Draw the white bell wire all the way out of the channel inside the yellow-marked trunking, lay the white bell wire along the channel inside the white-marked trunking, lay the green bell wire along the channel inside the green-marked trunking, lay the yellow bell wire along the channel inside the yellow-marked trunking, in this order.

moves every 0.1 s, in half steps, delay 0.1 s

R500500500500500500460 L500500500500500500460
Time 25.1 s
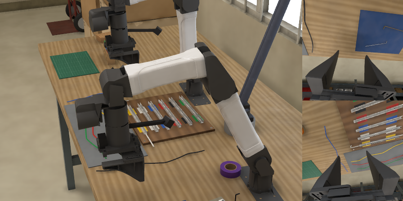C528 R481680656500600500523500403075 L488692513499600500523500403075

R498506499500490500460 L502502517500508500460
R494514499500474500460 L501504545500522500460
R489524498500458500476 L503508574500538500478
R488532497499446502500 L504512593500550500500
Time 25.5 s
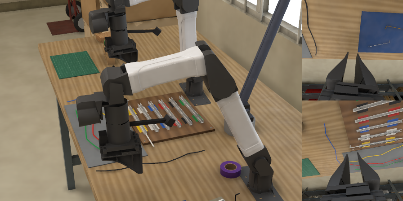C528 R481682655500600500533500406020 L488692518500600500515500401020

R488538497499438502500 L505516607498556499500
R485542498499432502500 L506516617497562501500
R483544497499430502500 L507516622500564500500
R486544496499428502500 L508518625500566500500
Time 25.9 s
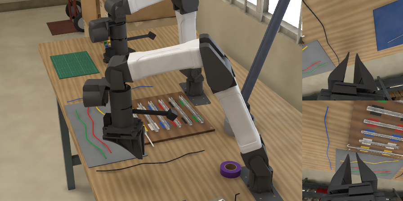C528 R478689655499600499568500427020 L489695539500600500477500403020

R486544496499428502500 L509518628500566500500
R486546496499428502500 L509520628498566499500
R486546496499428502500 L509522628498566499500
R486544496499428502500 L508524625498564499500
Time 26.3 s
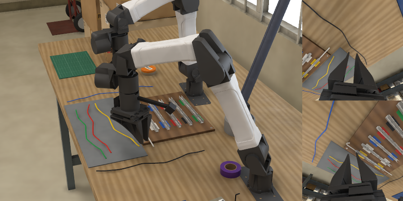C528 R476698655499600498594500466020 L491699563500600500439500421020

R488542497499430502500 L508528621500562500500
R489540498499434502500 L508530613500558500500
R492536498499442502500 L508534597498552499500
R492532498499448502500 L505538582498546499500
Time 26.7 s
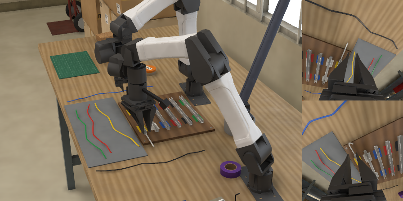C528 R473705654499600497599501510020 L492704585500600500413500451020

R495528497499462502500 L504538556500534500500
R498524496 L503532527500518500500
R499516497 L501520510
L501510503
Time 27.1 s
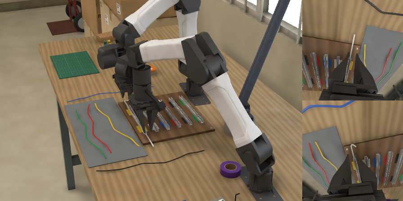C528 R472710654498600497595502530020 L493711595500600500405500468020

R501504498
hold
hold
R501512498 L501514503503500499500
R502528497499498502500 L503530506507496500500
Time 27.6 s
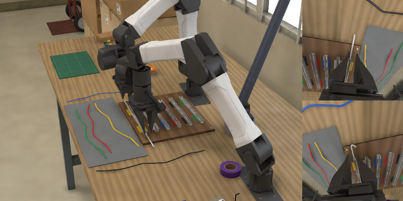C528 R472711654498600497595502530020 L493711595500600500405500467020

R500534496 L502536508509496501500
R499530497499500502500 L501528505
R499518497499500502500 L500518504
R501510498 L499512502
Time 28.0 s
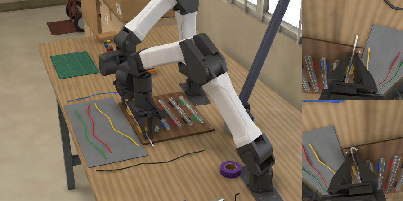C528 R472716653497600496595504530020 L494717596500600504406501466020

R501508498500500500480 L499510502500500500480
hold
hold
hold
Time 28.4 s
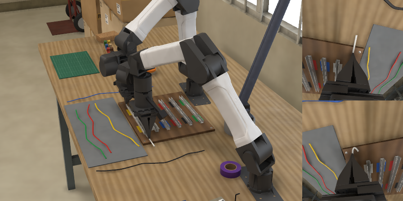C528 R473717654497600497595504530000 L494717596500600504406501466000

R498504499 L499506502
R498492503500500500500 L500496496498500499500
R498480508504500500500 L505482491497500498500
R505464515508500502500 L514466492492500498500
R516456521509500505500 L528458496490500497500
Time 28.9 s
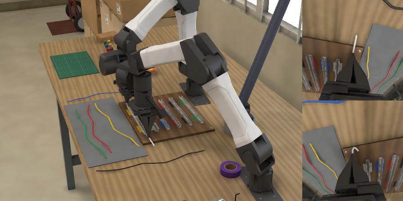C528 R473714654497600498595503530000 L494715596500600503406501467000

R535462527510500506500 L547464500489498496500
R546476529511500504500 L559476502487500495500
R539496525 L548496498487500495500
R519510518510500503500 L530508492487500495500
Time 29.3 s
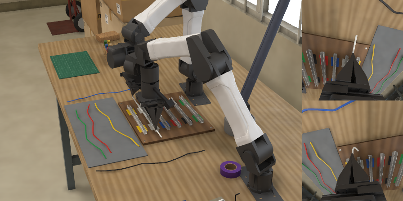C528 R480709657496600500595504531000 L501710599501600500406501467000

L514508488
R500502512
hold
L509498484
hold
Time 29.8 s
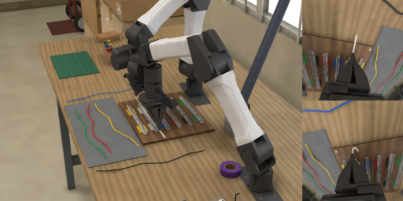C528 R481711657495600502595504532000 L503711599502600499406501467000

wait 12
R500504512 L508502486
R502512513 L511506485
R500518512 L511514485
R498522511 L511520485
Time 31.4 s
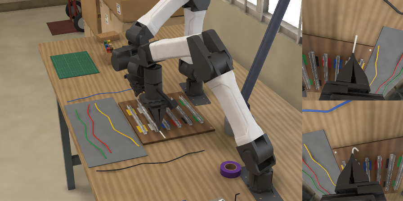C528 R482712658495600502595504532000 L503712599502600499406501467000

R500520507 L507518488495500497500
R500514504504502500500 L505512491497500498500
R500506504 L505506491
R499502506502500501520 L503504490496500500520
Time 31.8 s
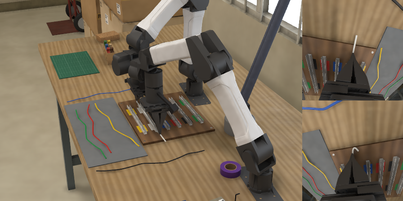C528 R482716657495600502595504531000 L503715600502600499406501467000

hold
R500500504
hold
hold
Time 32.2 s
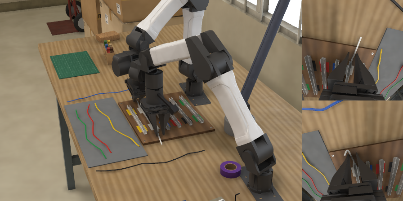C528 R482716658496600502595504531020 L503716599501600498406501467020

hold
R496482502 L502484497
R491466499 L499466495
R466452491 L473452482502500501500
R434448482500502500500 L447448469503504502500
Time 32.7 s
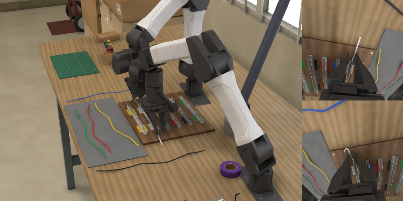C528 R482713657495600502595504531020 L503713598502600498406501467020

R402456470498504499500 L418456454506506506500
R383470462497504498500 L400470446506506506500
R372484457497504498500 L389486440506506506500
R369494455497502498500 L386494438507506504500
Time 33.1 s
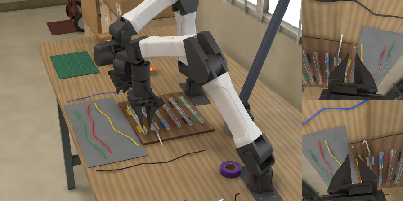C528 R465705652495600500596504529020 L489705591499600501405499469020

R372504457497502498500 L390502435507506504500
R380512460497504498500 L396510439507506504500
R398524468498504496500 L415522448504504505500
R416534477498502496500 L434534459503504502500
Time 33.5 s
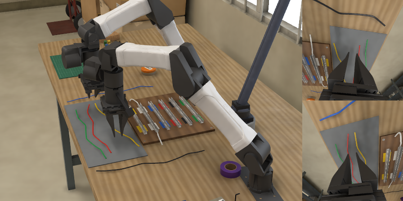C528 R440705644495600498596505527020 L468705580495600506404497473020

R452532488 L463532476
R481526493 L485526486
R498516499 L499516495500500500500
hold
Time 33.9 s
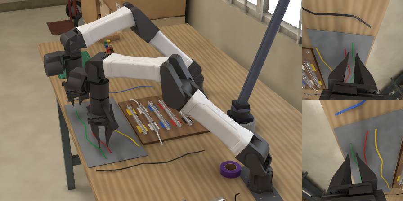C528 R429711641496600497596504526020 L459711575494600508403496474020

hold
L499500502
R500506500 L498502503
R498520499 L496518502
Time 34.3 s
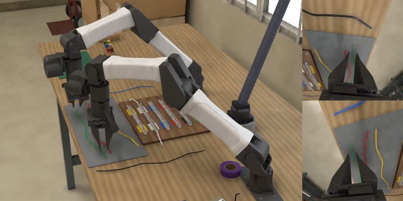C528 R429711641497600497596504526020 L459712574494600507403496474020

R497534501 L497534501501502503500
R497536501 L501536503
R498530499 L499528502
R498518499 L499518502502500501500
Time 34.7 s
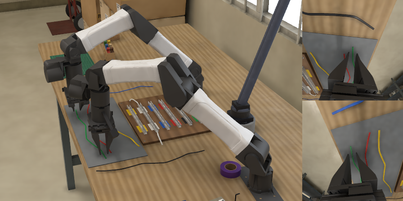C528 R429716641497600497596504526020 L459717575493599508403495475020

R498510499 L498514503
R498506499498500499480 L498514503500500500480
L496512502
hold
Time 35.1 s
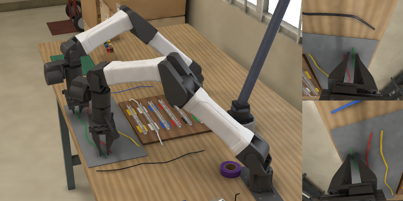C528 R428718641496600497596504526010 L459718574493599507403495474016

R503506499500500500500
R502504501 L480508502
R500494504501500498500 L482498499
R497480510504500500500 L486484492499502506500
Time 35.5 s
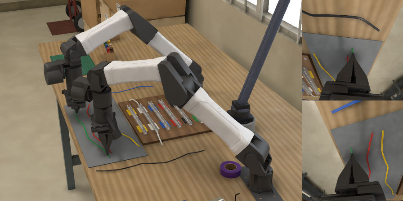C528 R428718641496600496596505526000 L461718574496600507403498474000

R487462527513500505500 L495468474488502500500
R478454545523502509500 L512454456478500494500
R471450562531502514500 L525452441469498489500
R465452575537502517500 L540458424462498482500
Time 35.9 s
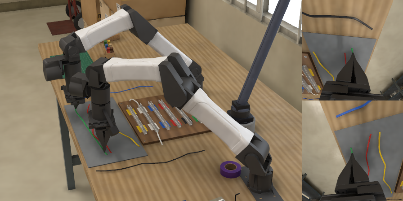C528 R427713643495600500596505527000 L459713573494600505403495475000

R468464574537504517500 L548472422462498478500
hold
L559486423461496475500
hold
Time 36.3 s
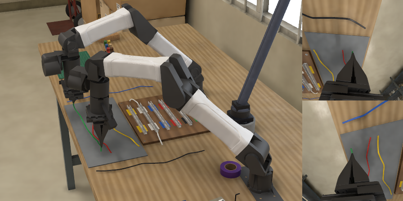C528 R425708649491599509596506527000 L460709569495600498403494475000

hold
hold
hold
hold
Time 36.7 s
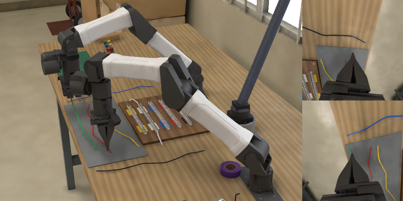C528 R423707653488598516596507526000 L464708564500599489403497475000

hold
hold
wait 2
R512502484495498497500 L507500492498498496520
R524506463487498495500 L505498496499498497500
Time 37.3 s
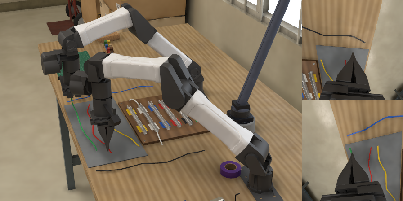C528 R423707653488598516596507526000 L464708564500599489403497475000

R532510449482500492500 L496490511509498501500
R531510444480500491500 L487486527519496504500
R532510442478500490500 L480500535526494506500
R530510445480498491500 L481520533527494505500
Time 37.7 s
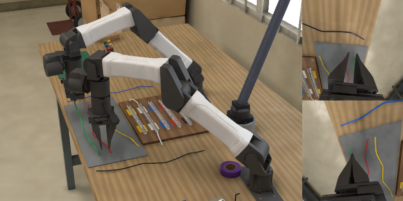C528 R428709644493600506596505526000 L461706566497600495404496474020

R520508463487500495500 L487528522520496502500
L494522510
R503500495498500499500 L498512503
hold
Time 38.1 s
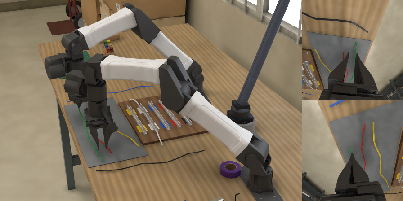C528 R432710637497600497596504526000 L458711571495600508404498471020

hold
hold
L494506499
L488512497501498503500
L487520499
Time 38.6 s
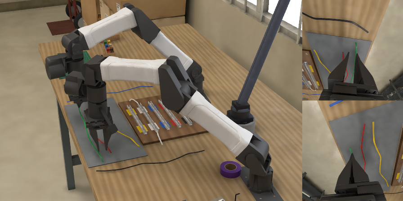C528 R432710637497600497596504526000 L458711571495600508404498471020

L489522498
L494520499
L497516498
R501498498 L498512499
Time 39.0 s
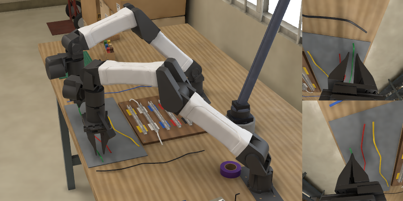C528 R432710637497600497596504526000 L456715570494599508405497470020

hold
hold
hold
L498502499500500500480
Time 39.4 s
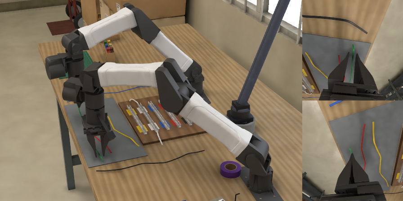C528 R432710637497600497596504526000 L456716570494599508405497470020

hold
L500502500
L500502500
R499496502 L499496497
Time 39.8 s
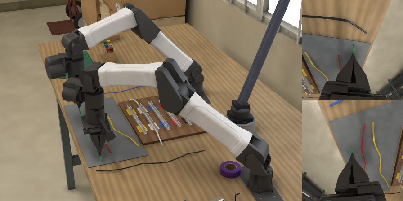C528 R432710637497600497596504526000 L456716570494599508405497470000

R500492504500500500500 L503484495498500499500
R496488514505500503500 L507474483493500496500
R489484531513500505500 L512470468485500494500
R483482545523502509500 L518468453477500491500
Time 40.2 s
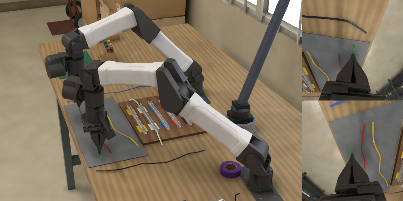C528 R432709637497600497596504526000 L456714570494600508405497470000

R478478561531502511500 L527470437469500489500
R478480568535502511500 L537478429467498485500
L541488429466498483500
hold
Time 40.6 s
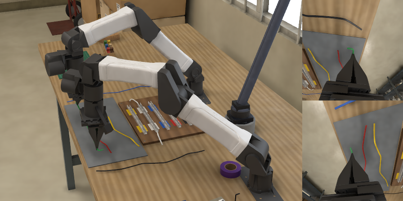C528 R430708639495600499596505527000 L454710569492599507404494471000

L543488430466496483500
hold
hold
hold
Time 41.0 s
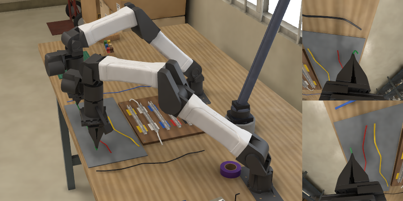C528 R430708639495600499596505527000 L454710569492599506404494471000

hold
hold
hold
hold
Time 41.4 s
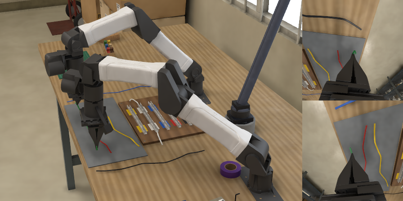C528 R430708639495600499596505527000 L454710569492599506404494471000

hold
hold
hold
hold
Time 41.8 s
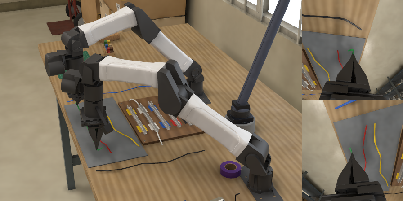C528 R430708639495600499596505527000 L454710569492599506404494471000

hold
hold
hold
hold
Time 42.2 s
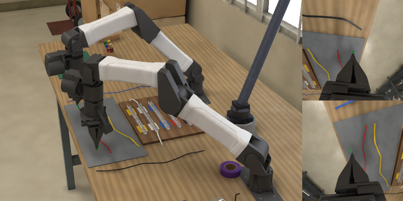C528 R430708639495600499596505527000 L454710569492599506404494471000

hold
hold
hold
hold
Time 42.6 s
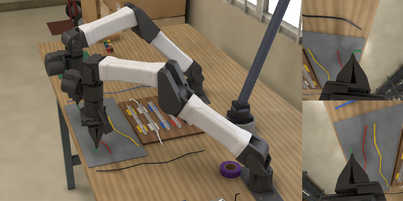C528 R430708639495600499596505527000 L454710569492599506404494471000

hold
hold
hold
hold
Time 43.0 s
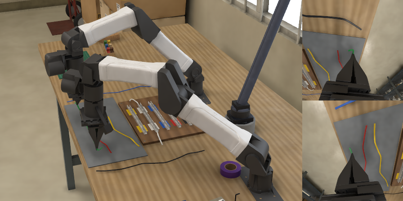C528 R430708639495600499596505527000 L454710569492599506404494471000

hold
hold
hold
hold
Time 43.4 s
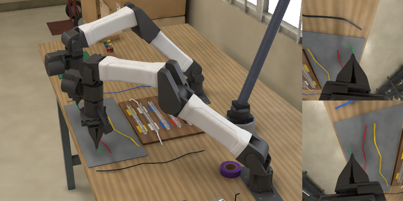C528 R430708639495600499596505527000 L454710569492599506404494471000

hold
hold
hold
hold
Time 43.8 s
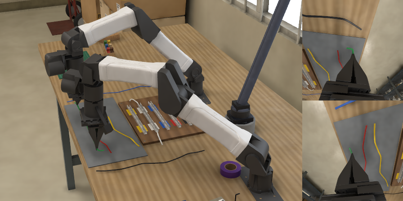C528 R430708639495600499596505527000 L454710569492599506404494471000

hold
hold
hold
hold
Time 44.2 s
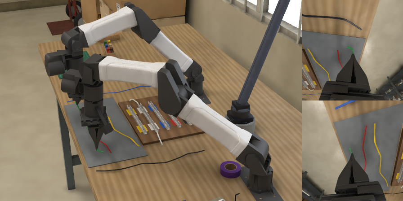C528 R430708639495600499596505527000 L454710569492599506404494471000

hold
hold
hold
hold
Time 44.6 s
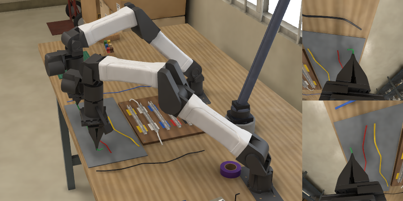C528 R430708639495600499596505527000 L454710569492599506404494471000

hold
hold
hold
hold
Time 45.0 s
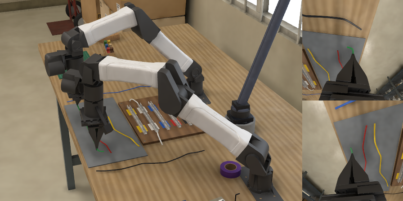C528 R430708639495600499596505527000 L454710569492599506404494471000

hold
hold
hold
R508482574534506506500 L565484441465496480500
